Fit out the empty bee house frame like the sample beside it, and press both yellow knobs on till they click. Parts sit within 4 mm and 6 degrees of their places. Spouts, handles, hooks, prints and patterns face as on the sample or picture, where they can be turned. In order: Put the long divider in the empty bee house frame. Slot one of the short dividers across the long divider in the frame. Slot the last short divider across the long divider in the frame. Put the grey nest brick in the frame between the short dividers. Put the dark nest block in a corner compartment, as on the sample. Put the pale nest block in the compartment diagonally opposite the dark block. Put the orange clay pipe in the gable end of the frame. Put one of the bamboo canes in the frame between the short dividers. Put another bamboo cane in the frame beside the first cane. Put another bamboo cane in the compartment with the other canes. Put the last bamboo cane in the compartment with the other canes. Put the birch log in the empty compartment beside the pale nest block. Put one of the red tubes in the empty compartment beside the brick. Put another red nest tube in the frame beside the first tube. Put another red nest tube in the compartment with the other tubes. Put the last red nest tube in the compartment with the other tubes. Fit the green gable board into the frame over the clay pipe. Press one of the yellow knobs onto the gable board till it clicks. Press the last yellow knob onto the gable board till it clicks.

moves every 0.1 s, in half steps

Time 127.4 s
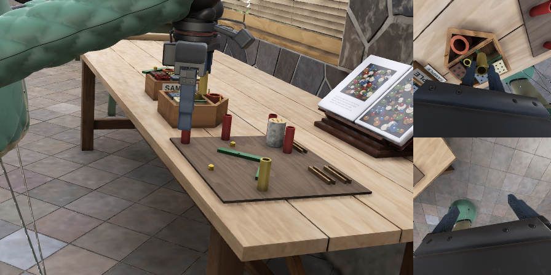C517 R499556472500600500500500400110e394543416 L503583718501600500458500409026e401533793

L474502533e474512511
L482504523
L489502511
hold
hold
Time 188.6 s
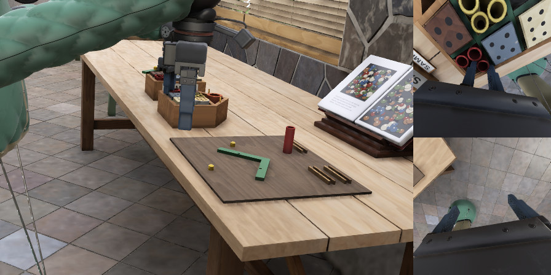C517 R499556472500600500500500400110e395544416 L473606732499600500457500410026e368551802

hold
hold
L500498500500500500510
L500498500500500500505
hold
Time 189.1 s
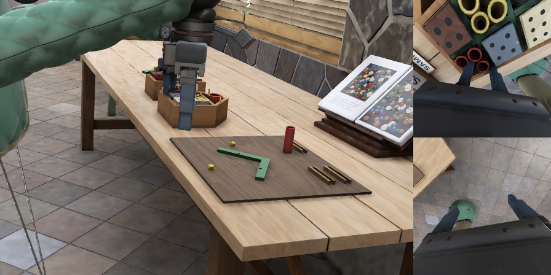C517 R499556472500600500500500400110e395544416 L473606732500600500457500410031e368551802

hold
hold
hold
L498488499
L498468499
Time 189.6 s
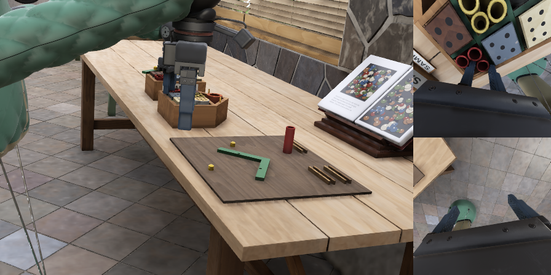C517 R499556472500600500500500400110e395544416 L473605732500600500457500410031e368551802

L512456487
Re507502503 L534458470e564462491
L560470449500500500513e595446484
L576480436
L583492428
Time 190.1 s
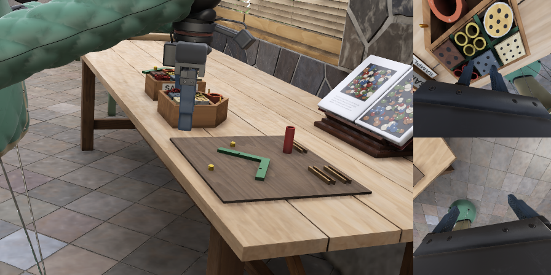C517 R499556472499600500500500400110e395544416 L487598721499600500457500410044e384542799

L586494425
L587496423e627450452
L589496424e626454445
L586496427e616458441
L588498426
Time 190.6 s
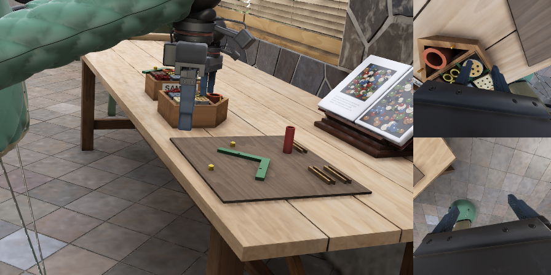C517 R499556472500600500500500400110e395544416 L510597702499600500457500410044e414531788

L589498424
L588498426
L586498427e604482423
L588496426e602482418
L588496427e596488416
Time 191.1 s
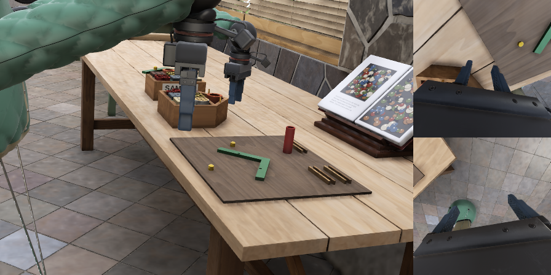C517 R499556472500600500500500400110e395544416 L533597682499600500457500410044e439525770

L588496426499498497500e593494413
L588498426
L588498427
L585498429
L585498429e580510398
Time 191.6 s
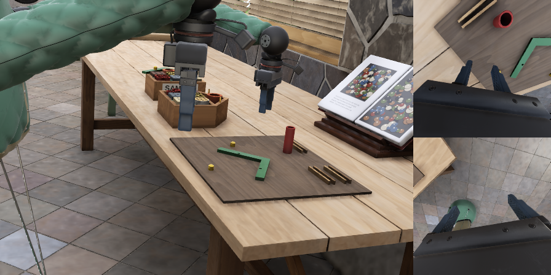C517 R499556472500600500500500400110e395544416 L556597662500600500458500409044e460524749

L582496432e573508398
L571498442e561512408
L555500455e548516424
L535502473
L518502488
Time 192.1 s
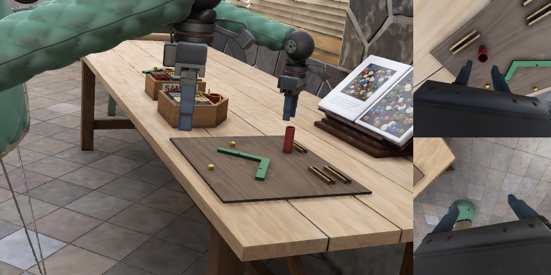C517 R499556472500600500501500400110e395544416 L571598650500600500458500409044e473525730

hold
L500498500
hold
hold
hold
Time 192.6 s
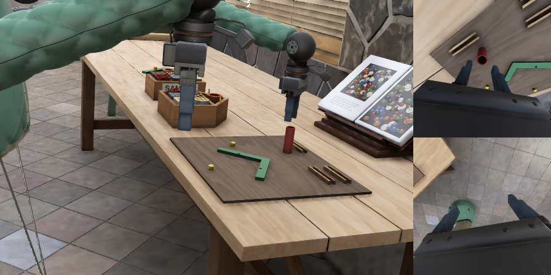C517 R499556472500600500500500400110e394544416 L572598649500600500458500409044e473526729

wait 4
L497496503
hold
hold
hold
L497512503
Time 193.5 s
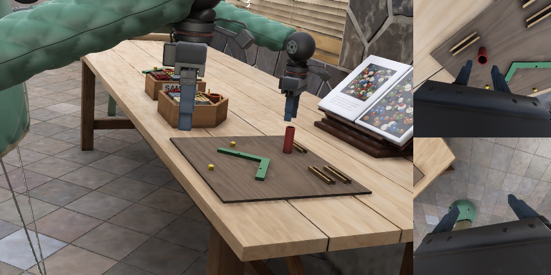C517 R499556472500600500500500400110e394544416 L572598650500600500458500409044e473525729

L497526503
L499534504
L499530502
L497522501
L497514501e511512483
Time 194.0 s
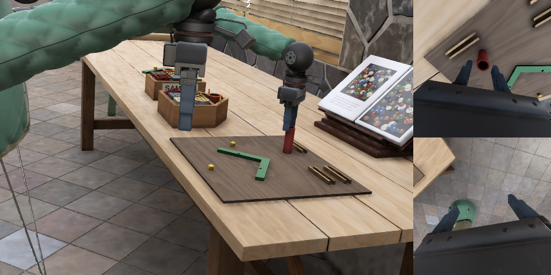C517 R499556472500600500500500400110e394544416 L572606650500600500458500409044e474530730

L497504501
hold
hold
L499498504500500500495
hold
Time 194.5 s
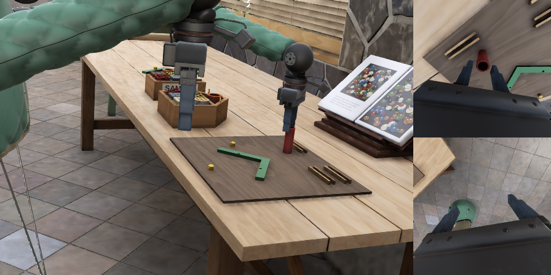C517 R499556472500600500500500400110e394544416 L572607650500600500458500409039e474529729

L499498504500500500495
L497498501500500500495
L497498501500500500495
L497496501500500500495
L497496501500500500495
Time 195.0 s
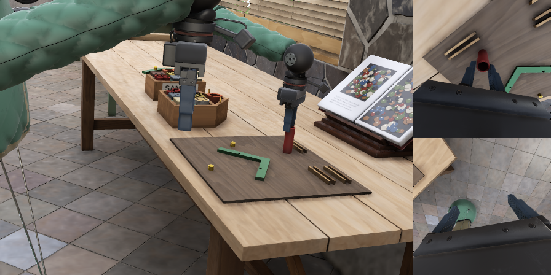C517 R499556472500600500500500400110e394544416 L572607650500600500458500409027e474529729

L497496501500500500495
L497498501500500500495
hold
L499498504498500499495
L499496504498500499504
hold
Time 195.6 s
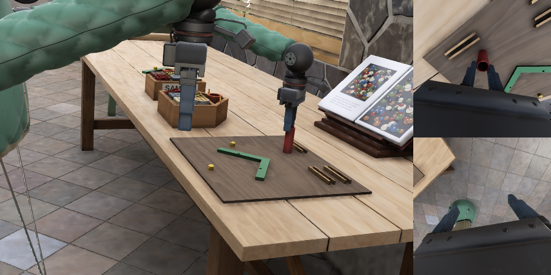C517 R499556472500600500500500400110e394544416 L572607650500600500458500409026e474529730

hold
L497498501
hold
L498498499
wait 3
L497478503
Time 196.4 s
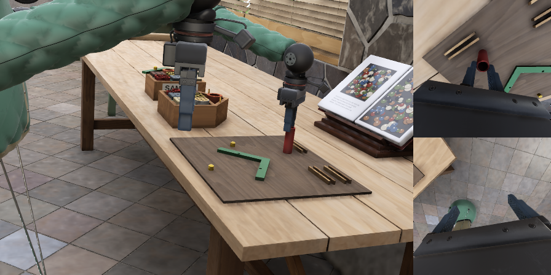C517 R499556472500600500500500400110e394544416 L572607650500600500458500409026e474530729

L493454506
L484424513e493470501
L471410525e484460513
L455408542
L438428557
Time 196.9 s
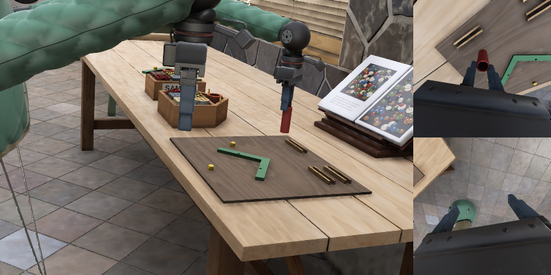C517 R499556472500600500501500400110e394544416 L566590654500600500458500409026e468521736

L425450567
L419470573e446490571
L418488575
L415492576502500501500
L413496577
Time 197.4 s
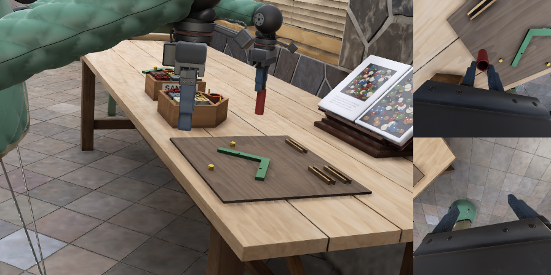C517 R499556472500600500500500400110e394544416 L546583672501600500458500409025e451518757

L414498575e434512568
L413500577e430512567
L413498577e426516565
L413498577e426520561
L415498578e420522560
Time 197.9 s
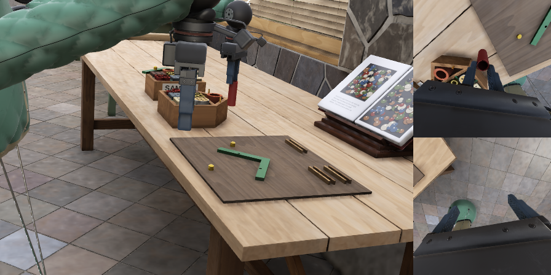C517 R499556472500600500500500400110e394544416 L525583691501600500458501409025e430521776

L415498576
L415498576
L413498577
L413498577
L415498576499502502500e410534541
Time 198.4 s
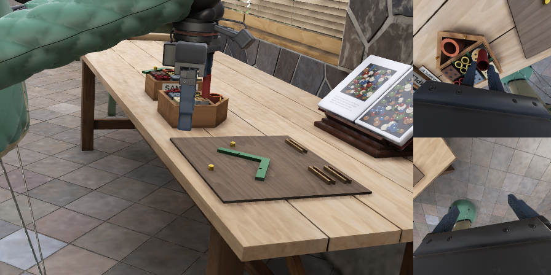C517 R499556472500600500500500400110e395544416 L503583711501600500458501409025e405531792

L416498574
L414498575
L416498574
L419498573
L424498566
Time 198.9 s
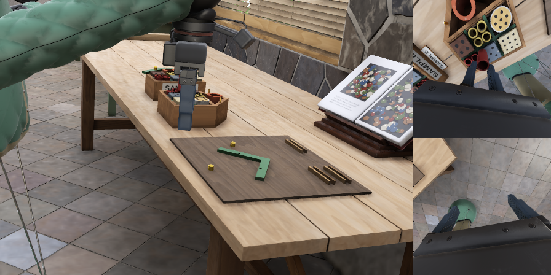C517 R499556472500600500500500400110e395544416 L482583730501600500457500410025e377543801

L440500551
L456500538
L471502525
L481502516
L488502508
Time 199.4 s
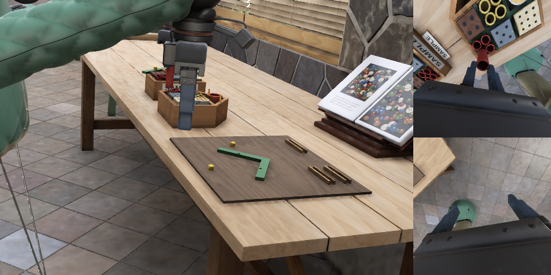C517 R499556472500600500500500400110e395544416 L471584739500600500457500410025e364551802

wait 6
L498496499
hold
hold
hold
L498502499
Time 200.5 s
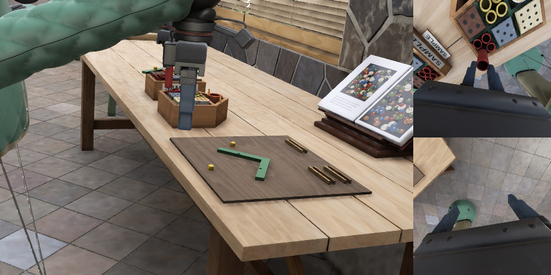C517 R499556472500600500500500400110e395544416 L471584740500600500457500410025e363551802

L499506497
L498512499
L500514500
L503512499
L503510497
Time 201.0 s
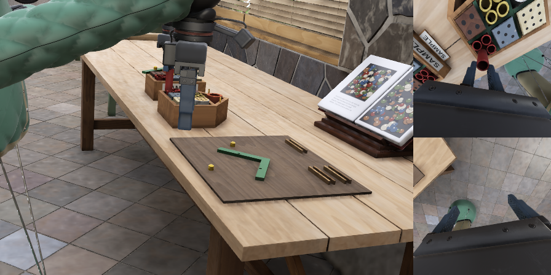C517 R499556472500600500500500400110e395544416 L471587739500600500457500410025e363552802

L503510497
L501514498
L498522499
L496532500
L495544502
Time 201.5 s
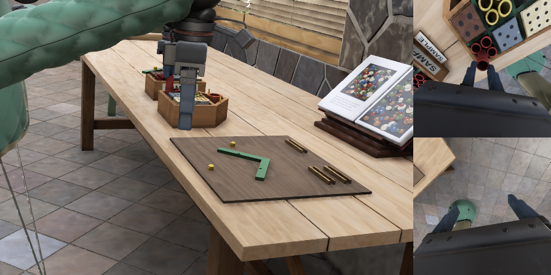C517 R499556472500600500500500400110e395544416 L472594739500600500457500410025e363552802

L495552502
L495554502
L496548500
L496534500
L498520499
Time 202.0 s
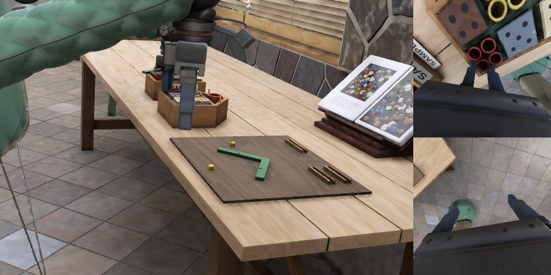C517 R499556472500600500500500400110e395544416 L471606739500600500457500410026e361554802

hold
L498504499
L498504499500500500500
hold
L500504500500500500510
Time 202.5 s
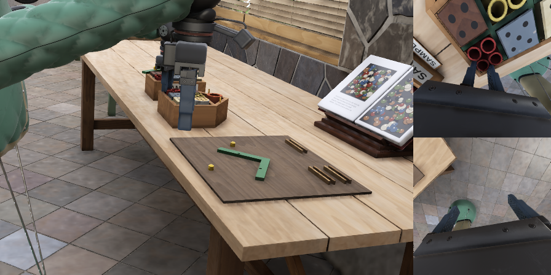C517 R499556472500600500500500400110e395544416 L471606739500600501457501409025e362554802

L500504500500500500506
hold
R497496501
L496496500
hold
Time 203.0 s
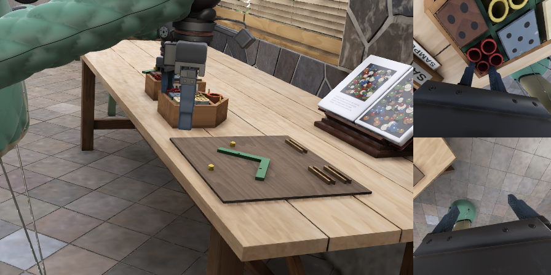C517 R499556472500600500500500400110e395544416 L471607739500600501457501409031e362554802

hold
hold
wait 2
L498494499
L498480499
L501466496
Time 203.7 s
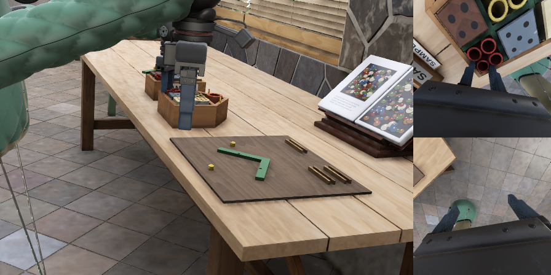C517 R499556472500600500500500400110e395544416 L471605739500600501457501409031e362554802

L512466477
L526478452500500500508
Re507500505 L542490428e593454490
L553496411
L561494397
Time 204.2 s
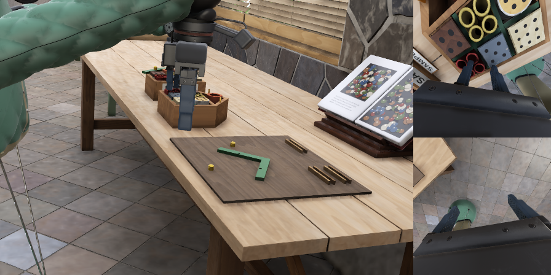C517 R499556472500600500500500400110e395544416 L479601727500600500458500409039e377547801

L562496394
L554498403
L556496404
L557498402e620452449
L557500402e618456444
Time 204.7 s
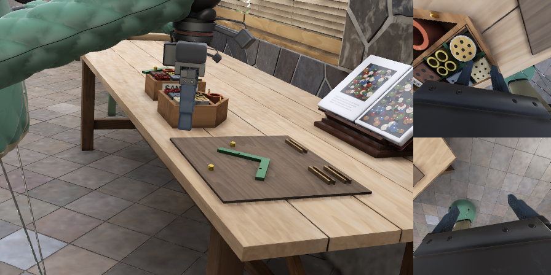C517 R499556472500600500500500400110e395544416 L495601701500600501458501409039e407533791

L557498402e616462437
L556498404e611470433
L556496404e606474429
L557496402e604478423
L559496403e599480421
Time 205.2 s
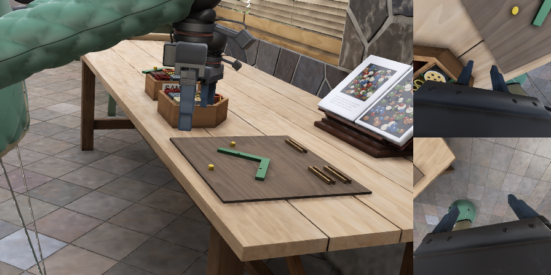C517 R499556472500600500500500400110e394544416 L510601675500600501458501409039e434524774

L555498406e593484419
L556498404e590488416
L556498404e587496412
L559500403e585500407
L558508405e582506404
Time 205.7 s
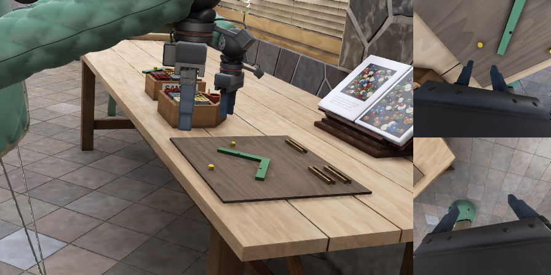C517 R499556472500600500500500400110e394544416 L525601649500600501457501409039e456521753

L554522410e574512407
L550536414e569520409
L536552437e555532427
L525558460e540536449
L511548483
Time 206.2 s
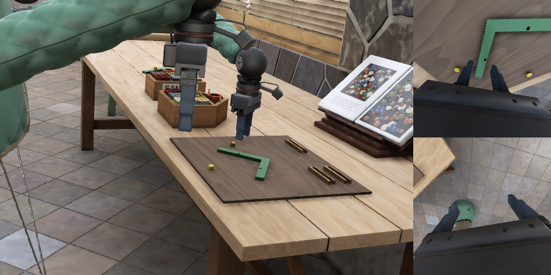C517 R499556472500600500501500400110e395544416 L537612630500600501457501409039e470525734

L502530494
L497516501
hold
L499498502498500499500
hold
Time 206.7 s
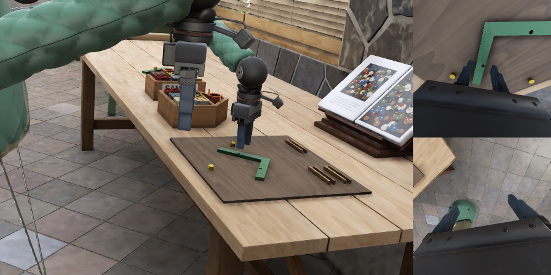C517 R499556472500600500500500400110e394544416 L537617629500600500457500410039e472528733

hold
hold
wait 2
L497496503
hold
hold
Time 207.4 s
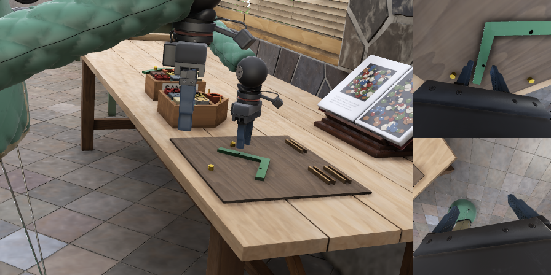C517 R499556472500600500500500400110e394544416 L537617630500600500457500409039e471528733

hold
L499510504
L499524504
L499532504
L497528501
L497522501
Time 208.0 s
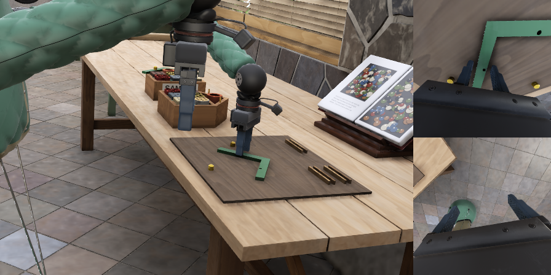C517 R499556472500600500500500400110e394544416 L537623630500600500458500409039e472531733

L497512501
Le506504490
L499500502
hold
L497498501500500500460
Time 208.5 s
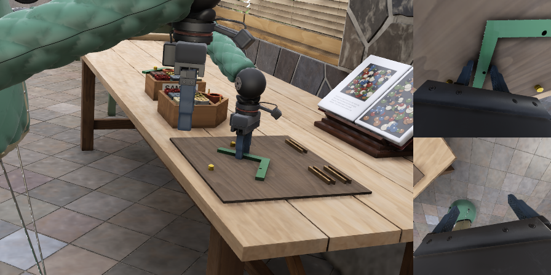C517 R499556472500600500500500400110e394544416 L537625630500600500457500410039e473532733

hold
hold
L499496502
hold
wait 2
L499476504
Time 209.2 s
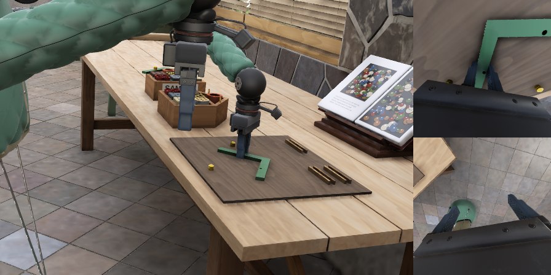C517 R499556472500600500500500400110e394544416 L537625630500600500457500410022e473532733

L498452506
L494422515e491472507
L491408529e482462517
L489402549500502500500e472464532
L485414569500502500500e462472547
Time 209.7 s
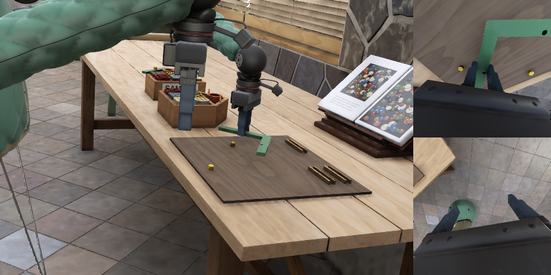C517 R499556472500600500501500400110e394543416 L536606635500600500457500410022e467523739

L479438589500502500500e454486559
L477458599500502500500e450496566
L476476609500502500500e446506569
L476488609500504500500e445512566
L475496611e444516564
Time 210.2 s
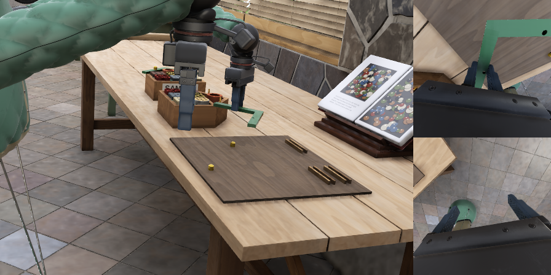C517 R499556472500600500500500400110e394543416 L531597660501600500455500411022e451521758

L475498611e443518561
L475498611500502500500e442522559
L475498611500504500500e438520557
L476498613e438520553
L477496611500502500500e440520547
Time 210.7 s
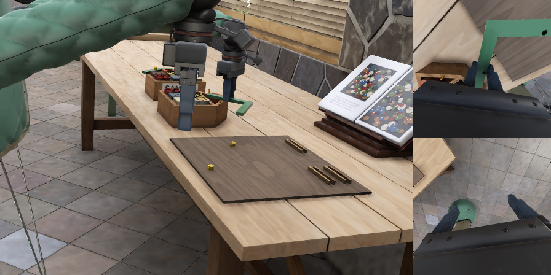C517 R499556472500600500500500400110e394544416 L525597689501600500453500412022e433525775

L476498609e438524546
L475498611502504501500e437524544
L475498611e439526540
L476498609500502500500e441520534
L476498609500502500500
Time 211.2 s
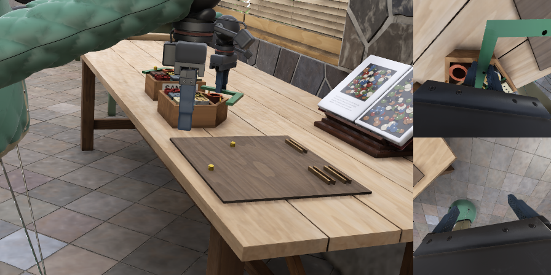C517 R499556472500600500500500400110e394544416 L519597717500600500451500413022e414531788

L476498609
L476498607500502500500
L476500596500502500500
L481502579e467510513
L486506557502502501500
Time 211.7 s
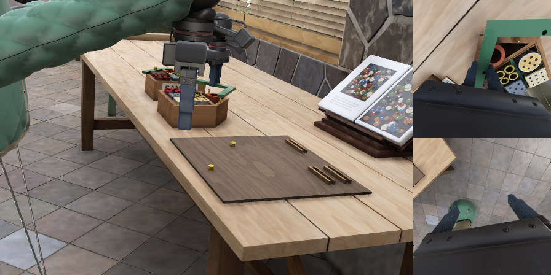C517 R499556472500600500500500400110e394544416 L513598742500600499449500414022e398538795

L492506536
L494510521
L496506509
hold
hold
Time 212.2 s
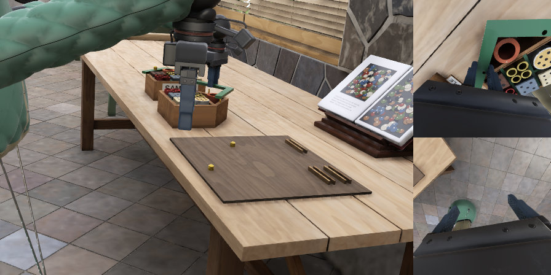C517 R499556472500600500500500400110e395544416 L512600748500600500449500414022e395539796

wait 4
L499498497
hold
hold
hold
L496500500498502499500
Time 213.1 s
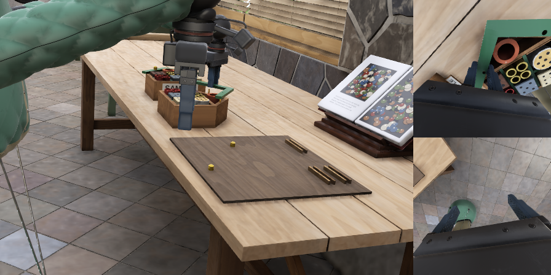C517 R499556472500600500500500400110e395544416 L512600747500600500449500414022e395539796

L496506500499504497500
L496510500499504497500
L498510499
L498510499
L498508499
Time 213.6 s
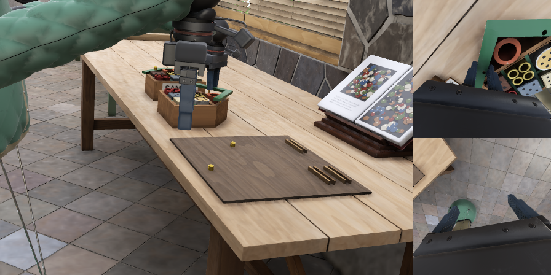C517 R499556472500600500500500400110e395544416 L512603747501600500447500415022e395540796

hold
hold
hold
L497504501
L498512499
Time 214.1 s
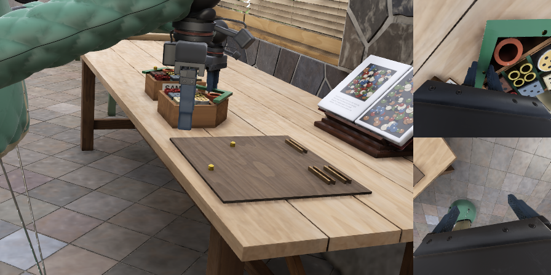C517 R499556472500600500500500400110e395544416 L512604747501600500447500415022e395540796

L498514499
L498512499
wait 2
L498498499500500500500
hold
L498498499500500500510
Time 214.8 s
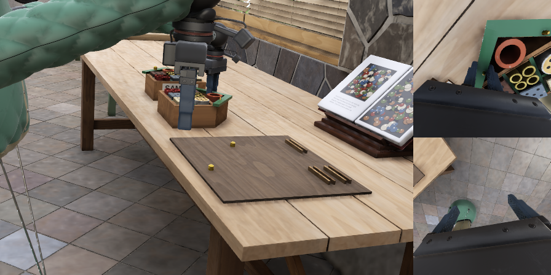C517 R499556472500600500500500400110e395544416 L512607747501600500447500415022e395541796

L497498501500500500507
hold
hold
L498494499
L498478499
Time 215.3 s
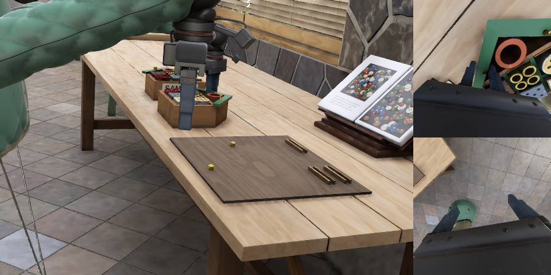C517 R499556472500600500500500400110e395544416 L512607747501600500447500415029e395541796

L500460494
L503456475500496500500
L507462451500492500500e538474485
L514474422500486500500
L518482402500482500500
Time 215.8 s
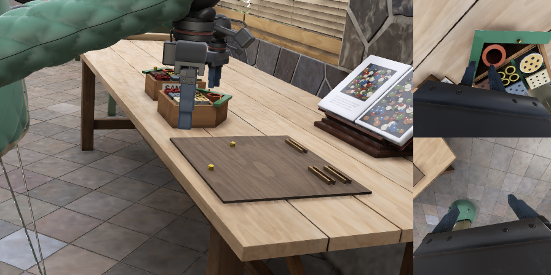C517 R499556472500600500500500400110e394543416 L514598738501600500452500413029e400537794

L519492393500482500500
L520494392500482500500e580470461
L519498393500482500500e579468459
L519496393500482500500e581472455
L517498393500482500500e582478451
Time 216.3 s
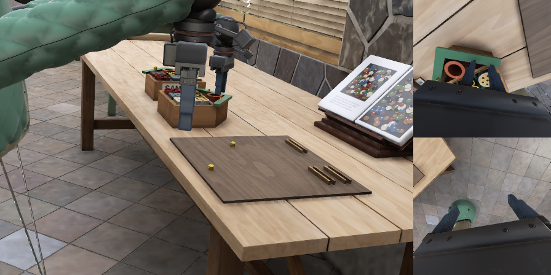C517 R499556472500600500500500400110e395544416 L519597711501600500467501406029e418530786

L518498391498482499500e584476446
L520498392498482499500
L519496395498482499500
L517498393500482500500e583480434
L519500395500482500500e582482430
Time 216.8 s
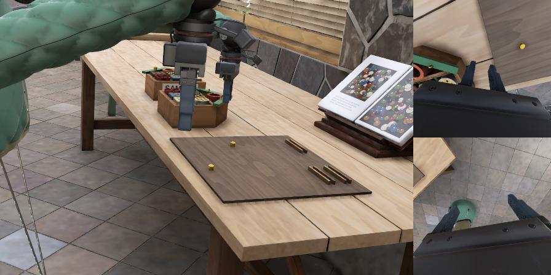C517 R499556472500600500500500400110e394544416 L525598682500600500482501402029e437524772

L520506398500482500500e578486430
L518518397498482499500e580496424
L516534407498484499500e575506427
L515550415498484499500e568516433
L510560444
